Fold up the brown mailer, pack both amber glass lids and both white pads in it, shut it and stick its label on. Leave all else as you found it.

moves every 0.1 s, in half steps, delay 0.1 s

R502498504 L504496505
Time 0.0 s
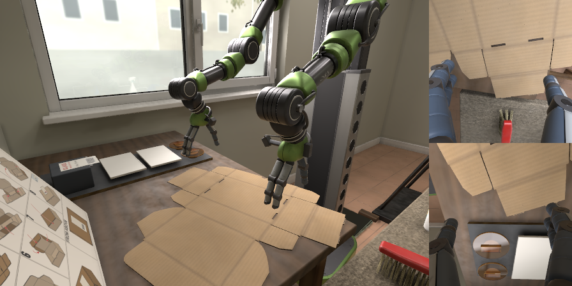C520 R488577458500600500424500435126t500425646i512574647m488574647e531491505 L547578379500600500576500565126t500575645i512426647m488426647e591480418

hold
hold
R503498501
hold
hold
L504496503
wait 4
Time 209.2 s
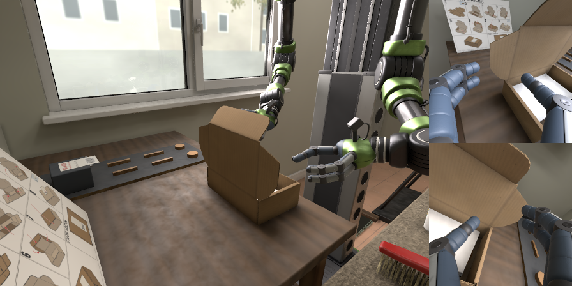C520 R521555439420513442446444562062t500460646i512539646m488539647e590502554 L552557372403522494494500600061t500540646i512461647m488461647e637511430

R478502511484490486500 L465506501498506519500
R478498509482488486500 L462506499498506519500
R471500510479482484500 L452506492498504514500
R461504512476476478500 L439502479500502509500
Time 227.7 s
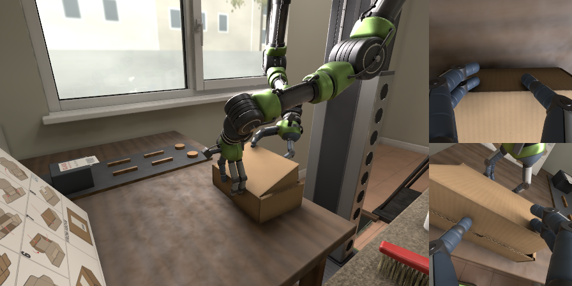C520 R543571427429547448430455556087t500448646i512551647m488552647e573507546 L510586401500600500461500592062t500540646i512461647m488461646e594500412

R505506511496484482500t500501500
R509508514494476474500t500499500
R511506513490472471500t500499500
R514506511486474467500
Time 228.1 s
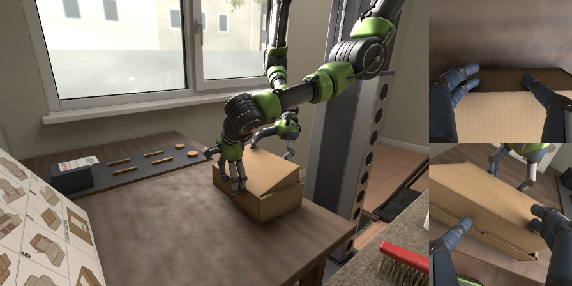C520 R543573428438553442422463550087t500448646i512551647m488552647e578505549 L510586401500600500461500592062t500541645i512461647m488461646e594500412

R513512509480482463500
R510520506477492462500
R504526505478502468500
R502528504482504473500m500497500
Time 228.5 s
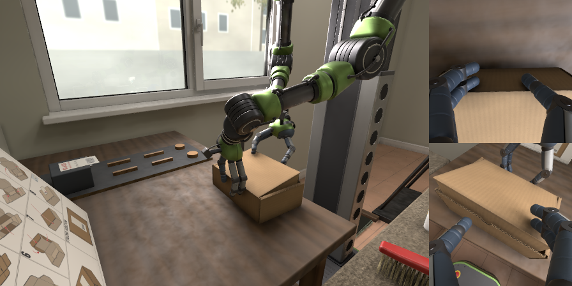C520 R545575430454558432412483545088t500447646i512551647m488553646e585505548 L510586401500600500461500592062t500541645i512461647m488461646e594500412

R502526504485504478500m500496500
R501520502487502482500
Lt500500499
R500504500495502494500 Lt500499500
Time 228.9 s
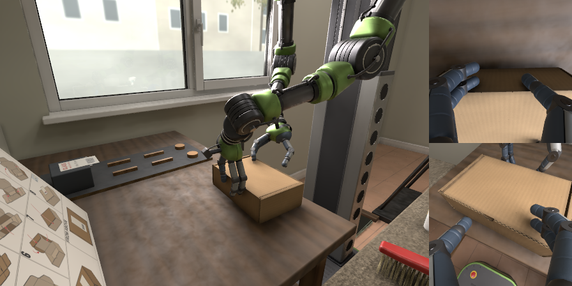C520 R545579430459557429412496547087t500447646i512551647m488552646e587505546 L510586401500600500461500592062t500541645i512461647m488461646e594500412

Rm500496501 Lm500500501
R503506501
hold
Lt500501500
R503494501t500506500i500493500m500491501 L499494498m500501500
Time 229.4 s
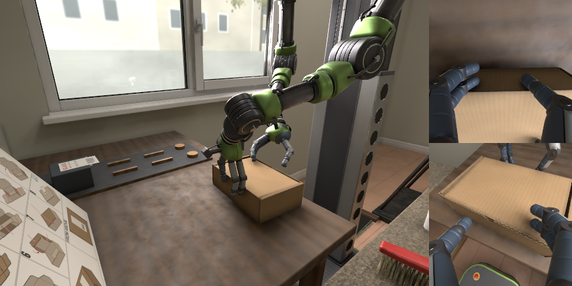C520 R545579430459556428412497548087t500447646i512551647m488552646e587505546 L510586401500600500461500592062t500540645i512461647m488460647e594500412

R499470503501498497500t500512500i500488500m500486501 L490480494
R485444510504498505500t500512500i500488500m500487500 L488458488500502500500m500501499
R459430520513498518500t500512500i500488500m500488500 L496430478
R434432534521496530500t500512500i500488500m500488500 L515410471501502502500
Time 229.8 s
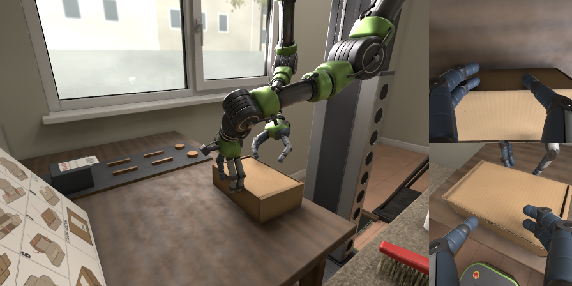C520 R543573431458557429412494547061t500460646i512538647m488538647e589504548 L509580400500600500461500592062t500541645i512461647m488462647e594500412

R416438543526496536500t500512500i500488500m500488500 L535396463504500505500m500499500
R409444546530496539500t500502500i500498500m500498500 L552388461509498509500
R407448547531498541500t500506499i500495499m500496499 L565384460518496518500
R408450549532498542500t500501500i500499500m500499500 L573382462523496524500
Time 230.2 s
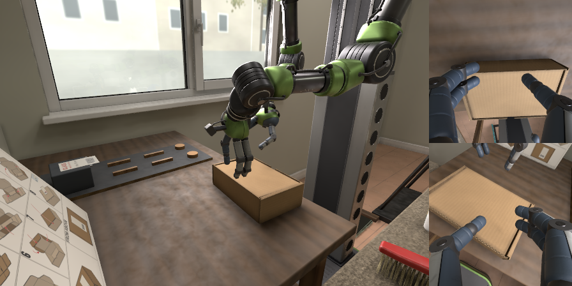C520 R529564438449558436414470542044t500469646i512530647m488530647e595504546 L515563394495600504461494592062t500541645i512461647m488461646e603504412

R406450548532496542500t500505499i500497499m500496499 L580382463528496531500
R406450550532496542500t500501500i500499500m500499500 L582382467532496533500
R406450548532496542500t500502500i500499500m500499500 L584382466533496535500
R406450548530496543500t500504499i500496500m500497500 L584384466533496535500
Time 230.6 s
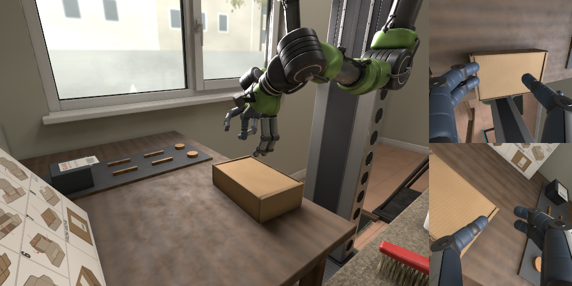C520 R514556446437554444423444532038t500473645i512527646m488528646e598504541 L527544388477595520461473588062t500541645i512461647m488461646e616508412

R406448548530496543500t500500501i500500501m500500501 L584384466532496533500
R402450545530496543500t500503500i500498500m500498500 L573398471530496530500
R394450543530496543500t500498500i500500501m500499500 L551430482
R384454536527494542500t500499500i500499500m500499500
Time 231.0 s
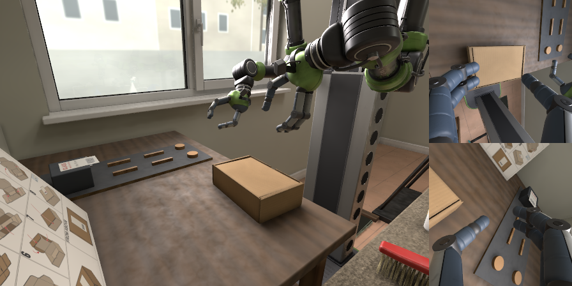C520 R497548453427547451438424520034t500475645i512526647m488526646e597506535 L538528384461586533466453581062t500541645i512461647m488461647e623509413

R373458526524494540500 L510486497504500505500
R363466516519492535500
R359472502514492529500
R357478494512490525500
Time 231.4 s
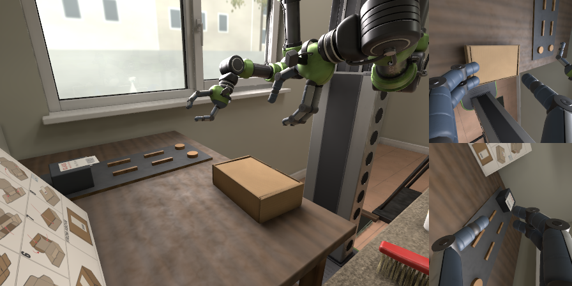C520 R476542456420537452454411508035t500473645i512525647m488526647e588509526 L539526383460585535466451581062t500541645i512461647m488461646e623509412

R357480490509490522500
R356482488509490522500
R355482486506490522500
R355482486506490522500
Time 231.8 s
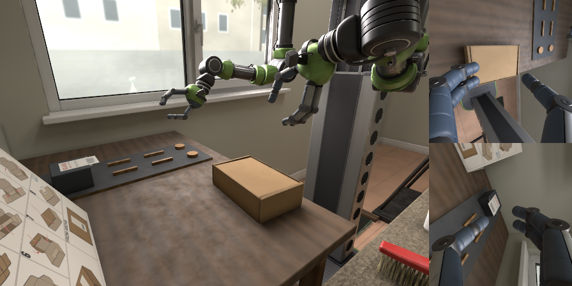C520 R453539454419529449466406501035t500473645i512525647m488526647e571511517 L539526383460585535466451580062t500541645i512461647m488461646e623509413

R355482486506490522500
R357482485508490521500
R357482485508490521500
R357482485508488521500
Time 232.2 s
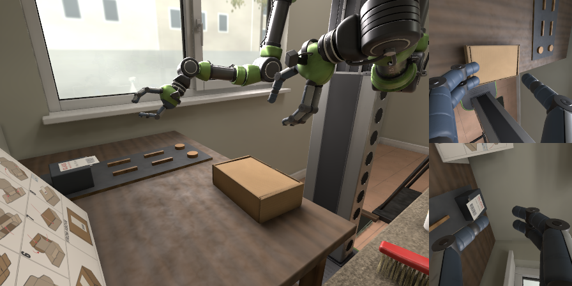C520 R429536451420521445477403496035t500473645i512525647m488526647e552509510 L539526383460585535466451580062t500541645i512461647m488461646e623509413

R355482486506488522500
R374484488507490519500
R416488492
hold
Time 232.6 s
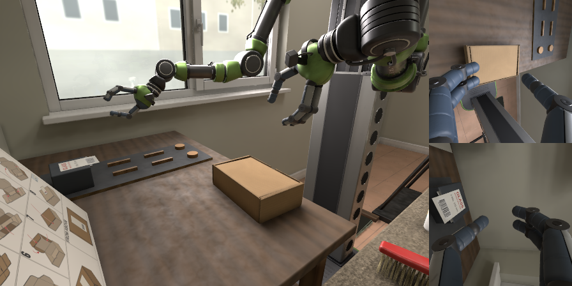C520 R408534449421515440488401492035t500473645i512525647m488526647e533502505 L539526383460585535466451580062t500541645i512461647m488461646e623509413

R488496499501500502500
hold
hold
R503498501
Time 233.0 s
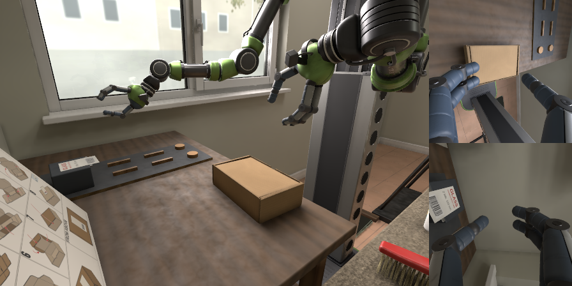C520 R406534449421514440489401491035t500473645i512525647m488526647e531501505 L539526383460585535466451580062t500541645i512461647m488461646e623509413

R503500501 L501502502
R503508501e497508499 L501510502e499510498
R503522501e497522499 L503522501e499524498
R503538501e497538499 L503538501e499540498
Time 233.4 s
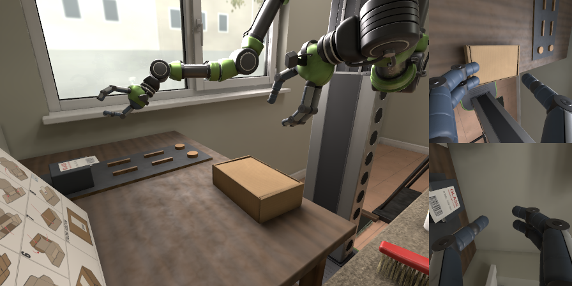C520 R406535449421515440488401491035t500473645i512525647m488526647e531502505 L539528383460585535466451580062t500541645i512461647m488461646e623511413

R503554501e497548499 L503554501e499550498
R502564499e495552498 L503564501e500554500
R502564499e496554497 L503564501e500556500
R503558501e497554499 L502560499e499556498
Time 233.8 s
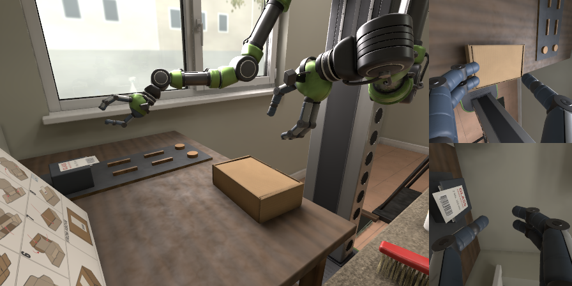C520 R406545448421514440489401491035t500473645i512525647m488526647e531510505 L539537383460585535466451580062t500541645i512461647m488461646e624519413

R503554501e497554499 L502556499e499556498
R503554501e497554499 L503554501e496556497
R503554501e497554499 L503552501e496556497
R503554501e497554499 L501554502e497556499
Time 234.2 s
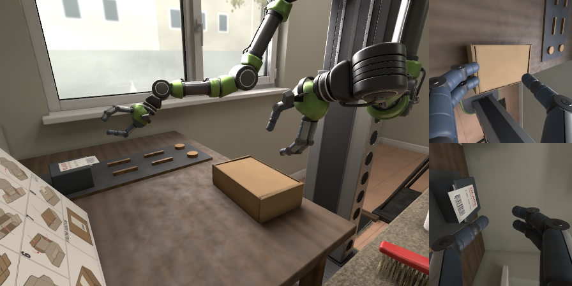C520 R406554448421514440488401491035t500473645i512525647m488526647e531519505 L539546383460585535466451580062t500541645i512461647m488461646e624528413

R503552501e497554499 L501552502e497556499
R503554501e497554499 L501554502e497556499
R503554501e497554499 L503554501e499556498
R503552501e497554499 L503552501e498556496
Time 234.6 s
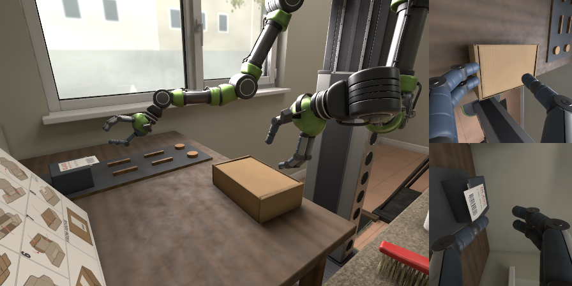C520 R406563448421514440488401491035t500473645i512525647m488526647e531528505 L539555383460585535466451580062t500541645i512461647m488461646e624537413

R501542502e497554499 L503544501e496556495
R501528502e497542499 L502530499e496542495
hold
hold
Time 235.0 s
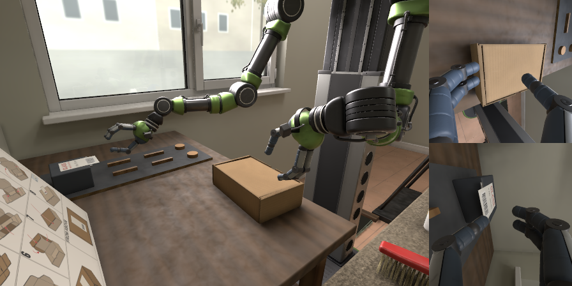C520 R406569449421515440488401491035t500473645i512525647m488526647e531536505 L539561383460585535466451580062t500541645i512461647m488461646e623544413

hold
hold
R495514494
R485530487
R478542482
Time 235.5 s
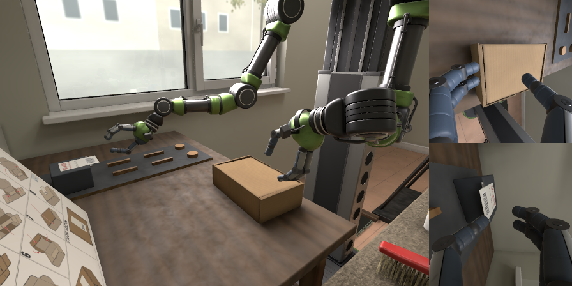C520 R406570448421514440489401491035t500473645i512525647m488526647e530535504 L539561383460585535466451580062t500541645i512461647m488461646e623544413

R477548480
R474542479498500501500
R473536477
R472524478
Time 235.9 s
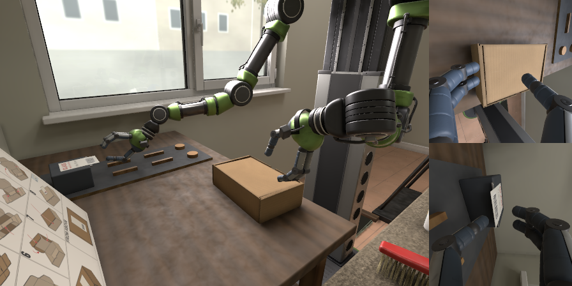C520 R402577445421514440489401492035t500473645i512525647m488526647e523531502 L539561383460585535466451580062t500541645i512461647m488461646e623544413

R471512476
R471504476
R472500478
R481498485
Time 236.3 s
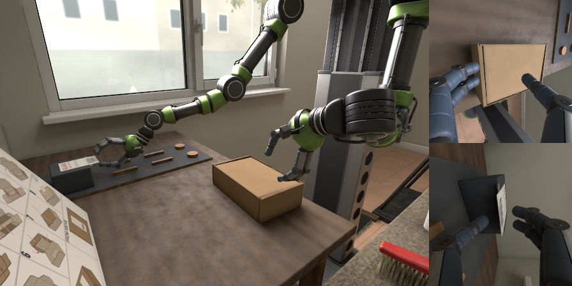C520 R396580441421513440489401492035t500473645i512525647m488526647e515525498 L539561383460585535466451580062t500541645i512461647m488461646e623544413

hold
R498498496
hold
R503498501
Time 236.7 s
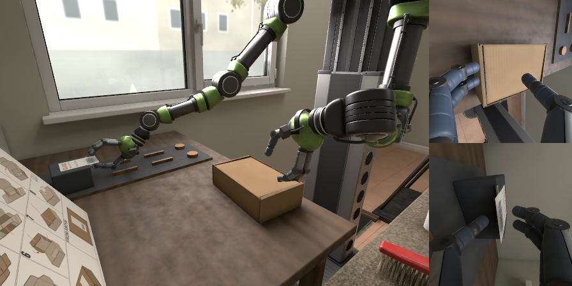C520 R394580439421513440489401492035t500473645i512525647m488526647e513522497 L539561383460585535466451580062t500541645i512461647m488461646e623544413

hold
Rt500504500i500495500m500496500
Rt500505500m500495500
Rt500505500i500495500m500495500
Rt500505500i500495500m500495500
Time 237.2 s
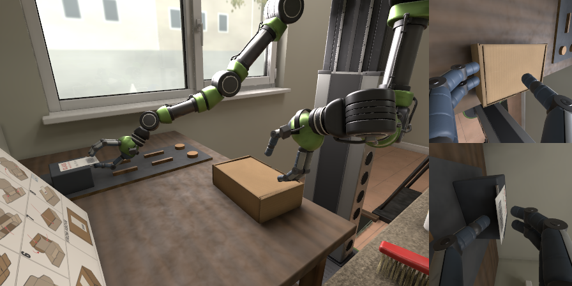C520 R394580439421514440489401492028t500477645i512521647m488522647e513522497 L539561383460585535466451580062t500541645i512461647m488461646e623544413

Rt500505500i500495500m500495500
Rt500505500i500495500m500495500
Rt500505500i500495500m500495500
Rt500505500i500495500m500495500
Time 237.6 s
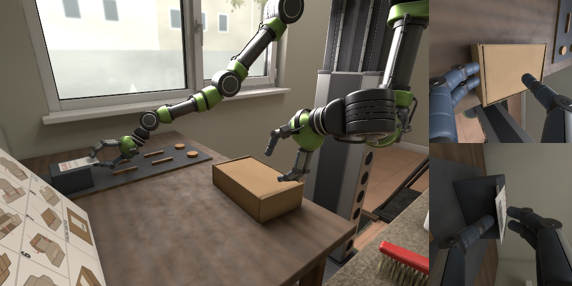C520 R394580439421514440489401492016t500483645i512516647m488516647e513522497 L539561383460585535466451580062t500541645i512461647m488461646e623544413

Rt500505500i500494500m500495500
Rt500505500i500494500m500495500
Rt500505500i500494500m500495500
Rt500505500i500494500m500495500
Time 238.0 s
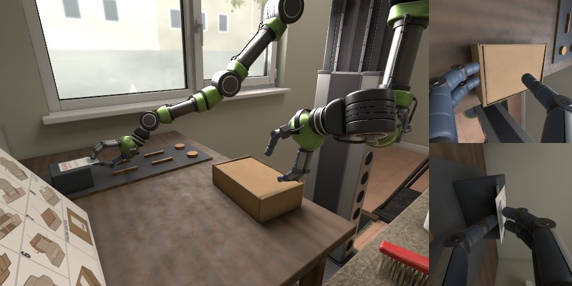C520 R394580439421514440489401492004t500489646i512509647m488511647e513522497 L539561383460585535466451580062t500541645i512461647m488461646e623544413

Rt500505500m500495500
Rt500502499i500498499m500499499
Rt500504497i500495497m500497498
Rt500507496i500493496m500495497
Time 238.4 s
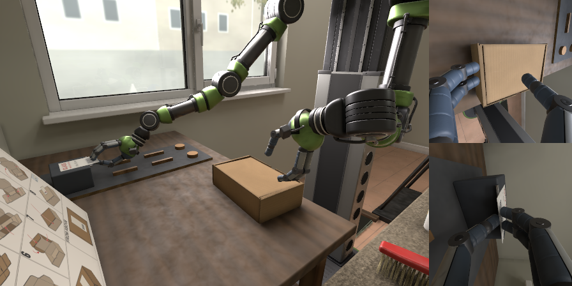C520 R394580439421514440489401492000t500492646i512507647m488508647e513522497 L539561383460585535466451580062t500541645i512461647m488461646e623544413

Rt500508496
Ri500493497m500495498
hold
hold
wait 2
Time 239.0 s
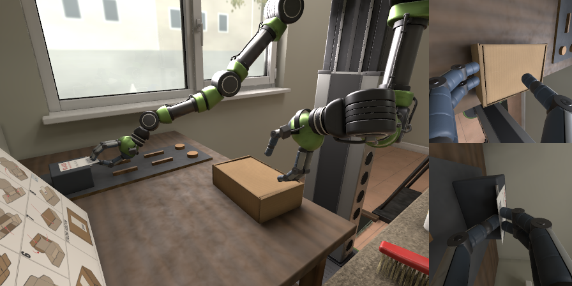C520 R394580439421514440489401492000t500493645i512507647m488507646e513522497 L539561383460585535466451580062t500541645i512461647m488461646e623544413

hold
R510490506 L500500500506500490500
R517480512 L496500500512500479500
R528466520 L493500499515498472500
R535452525 L494500496516498470500
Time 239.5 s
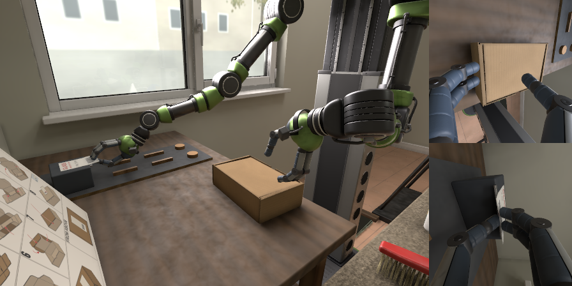C520 R395579440421514440489401492000t500493644i512506647m488507646e516526499 L539562383465586538463450579062t500541645i512461647m488461646e620543410

R541436529 L497500499512500479500
R550428529 L499498498507500488500
R572432525
R596444515499502503500 L500498500
